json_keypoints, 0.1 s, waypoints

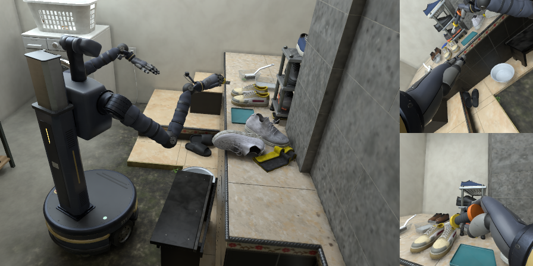R 681 -458 898, 90 -19 -40, 19 -64 74, 11, tips 15 32 124, 25 64 126, 6 54 124, -10 43 56, -22 41 51. L 605 65 816, 6 -19 -98, -32 93 -20, 30, tips 56 -104 74, 27 -144 97, 4 -153 102, -18 -145 97, -40 -123 85. Base. Camera -849 -1166 1564, 75 40 -53, 50 -86 6
{"right": {"points": [573.2, -435.4, 945.1, 678.0, -448.2, 886.0, 684.0, -468.2, 909.3], "thumb": [15.4, 32.5, 123.8], "index": [25.0, 63.6, 126.0], "middle": [6.4, 54.0, 124.0], "ring": [-10.3, 42.9, 55.6], "little": [-21.9, 41.4, 50.6]}, "left": {"points": [598.0, 87.7, 933.8, 597.5, 88.0, 811.3, 613.2, 42.2, 821.1], "thumb": [55.8, -103.9, 74.3], "index": [27.0, -143.7, 96.9], "middle": [4.1, -153.1, 101.7], "ring": [-17.9, -145.4, 97.0], "little": [-39.7, -122.6, 85.1]}, "base": [0.0, 0.0, 0.000]}

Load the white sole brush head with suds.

{"right": {"points": [573.4, -435.7, 945.8, 679.3, -452.1, 891.0, 683.2, -464.9, 905.9], "thumb": [22.4, 64.4, 109.8], "index": [19.4, 33.4, 111.9], "middle": [5.6, 52.3, 122.8], "ring": [-10.7, 42.3, 55.9], "little": [-21.5, 41.4, 50.7]}, "left": {"points": [597.5, 87.0, 934.4, 597.0, 87.4, 811.8, 612.8, 41.4, 821.7], "thumb": [55.8, -104.3, 74.5], "index": [26.9, -143.7, 96.9], "middle": [4.1, -153.8, 101.9], "ring": [-17.9, -144.4, 97.6], "little": [-39.6, -122.3, 85.4]}, "base": [-9.7, 0.0, 0.000]}
